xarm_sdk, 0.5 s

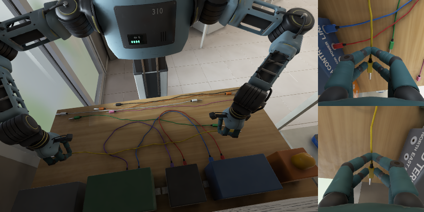R 397 -393 107, -1 0 -100, 99 13 -1, 0, tips 19 -3 131, 19 7 132, -19 12 131, -19 -11 130. L 394 271 113, -2 0 -100, -99 17 1, 0, tips 19 5 131, 19 -5 132, -19 -13 130, -19 10 130. Base. Camera 635 -18 674, -59 5 -81, 13 99 -4
right.set_servo_cartesian([397.4, -393.1, 106.6, -179.3, -0.1, 97.2])
right.set_gripper_position(0)
right.move_thumb(18.9, -2.6, 130.8)
right.move_index(18.6, 6.6, 131.8)
right.move_middle(-18.6, 12.0, 130.5)
right.move_ring(-18.6, -11.3, 130.2)
left.set_servo_cartesian([394.2, 270.5, 112.6, 179.2, -0.3, -99.9])
left.set_gripper_position(0)
left.move_thumb(18.6, 4.7, 131.1)
left.move_index(18.6, -4.5, 132.3)
left.move_middle(-18.6, -13.4, 130.5)
left.move_ring(-18.6, 9.9, 130.1)
base.move(0.0, 0.0, 0.0)

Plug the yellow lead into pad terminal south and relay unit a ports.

right.set_servo_cartesian([406.8, -407.4, 96.2, -180.1, 0.1, 133.2])
right.move_thumb(18.9, 25.0, 111.3)
right.move_index(18.6, -33.7, 99.5)
right.move_middle(-18.6, -26.3, 103.7)
right.move_ring(-18.6, 25.6, 104.4)
left.set_servo_cartesian([407.1, 120.2, 124.6, 179.9, -0.3, -135.6])
left.move_thumb(18.5, -23.1, 111.7)
left.move_index(18.6, 37.0, 98.0)
left.move_middle(-18.6, 24.2, 104.7)
left.move_ring(-18.6, -26.2, 103.5)
base.move(0.0, -0.1, 0.0)
